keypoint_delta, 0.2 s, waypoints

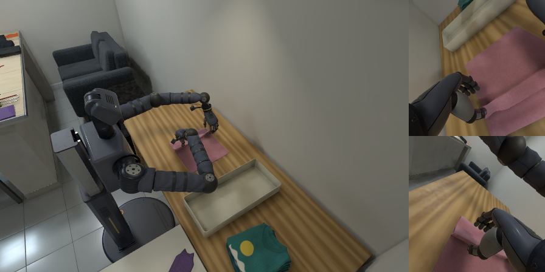R -155 1010 991, -10 98 16, -49 -19 85, 44, tips 15 17 124, 21 77 125, 4 77 125, -13 76 122, -28 79 109. L 23 1010 1115, -12 98 16, -58 -20 79, 44, tips 15 -17 125, 21 -76 125, 4 -76 125, -13 -77 121, -28 -78 109. Base. Camera 1896, 0 69 72, 100 0 0

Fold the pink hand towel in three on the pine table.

R500494501501498499505503492t500500499i500500500m500500500r500500500l500499500 L501494501498501499503500492t500500500i500500500m500500500r500500500l500500500
